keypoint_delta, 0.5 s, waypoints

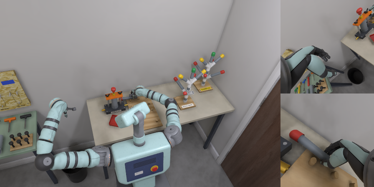R -21 1388 1290, -17 99 -4, -20 0 98, 18, tips 13 25 104, 20 56 105, 5 56 105. L -434 1055 835, 0 100 0, 31 0 -95, 40, tips 12 -13 105, 20 -66 106, 5 -65 105. Base. Camera 1417, 2 72 69, 100 -3 0

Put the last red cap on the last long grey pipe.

R515492516496500514502500484t503525490i499487496m500488495 L500500500501500496499500504t500500500i500499500m500500500 B500500500
